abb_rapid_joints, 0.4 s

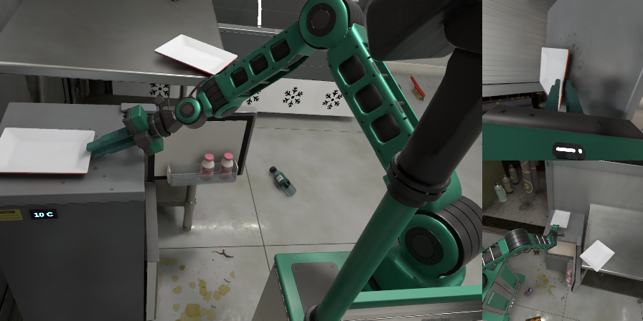R joints -25 54 22 99 -31 -10 37, 691 614 769, 0 88 -48, 0 -48 -88, 14. Camera -111 469 1473, 72 -23 -66, -15 -97 17
MoveAbsJ [-25.3,54.5,22.4,99.1,-30.6,-9.6,37.1], vmax, fine, tool0;
g_MoveTo 14.0;

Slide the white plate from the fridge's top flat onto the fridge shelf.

MoveAbsJ [-26.8,55.8,22.8,96.5,-29.1,-9.3,38.3], vmax, fine, tool0;
